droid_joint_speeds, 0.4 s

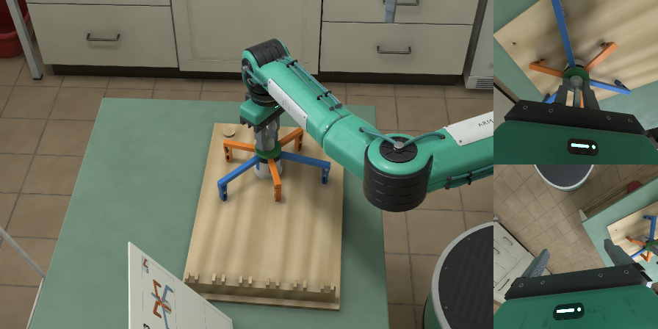R joints 106 17 -85 100 -73 96 -95, 496 19 1119, 0 0 -100, 0 100 0, 110. L joints 89 50 -92 86 90 -87 18, 656 346 939, 0 0 -100, 30 95 0, 27. Torso joints 615. Camera 193 1358 2032, 31 -62 -72, -91 -42 -3

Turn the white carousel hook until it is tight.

[0.00, 0.00, 0.00, 0.00, 0.00, 0.00, 0.00, 0.00, -0.01, -0.01, 0.01, 0.00, -0.01, -0.01, -2.23, 1.00, 0.003]
